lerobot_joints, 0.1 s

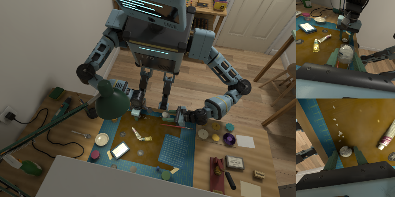R joints 103 17 -103 105 -107 78 1, 400 -26 775, 0 -1 -100, 100 1 0, 50. L joints 54 62 -49 115 -60 48 -73, 399 152 862, 0 -91 -42, -100 0 0, 42. Torso joints 408. Base. Camera 901 153 1760, -55 -13 -83, -27 96 3
{"right_j1.pos": 103.2, "right_j2.pos": 17.3, "right_j3.pos": -103.0, "right_j4.pos": 105.4, "right_j5.pos": -107.1, "right_j6.pos": 77.7, "right_j7.pos": 0.7, "right_grip.pos": 45, "left_j1.pos": 54.0, "left_j2.pos": 61.7, "left_j3.pos": -49.1, "left_j4.pos": 114.7, "left_j5.pos": -59.8, "left_j6.pos": 48.5, "left_j7.pos": -73.3, "left_grip.pos": 38, "t1.pos": 408.2, "forward.pos": 0.0, "left.pos": 0.0, "turn_left.pos": 0.0}

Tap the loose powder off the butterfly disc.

{"right_j1.pos": 103.0, "right_j2.pos": 17.6, "right_j3.pos": -103.0, "right_j4.pos": 105.2, "right_j5.pos": -106.8, "right_j6.pos": 77.5, "right_j7.pos": 0.2, "right_grip.pos": 43, "left_j1.pos": 54.0, "left_j2.pos": 61.7, "left_j3.pos": -49.0, "left_j4.pos": 114.7, "left_j5.pos": -59.8, "left_j6.pos": 48.5, "left_j7.pos": -73.2, "left_grip.pos": 30, "t1.pos": 408.1, "forward.pos": -0.1, "left.pos": 0.0, "turn_left.pos": 0.0}
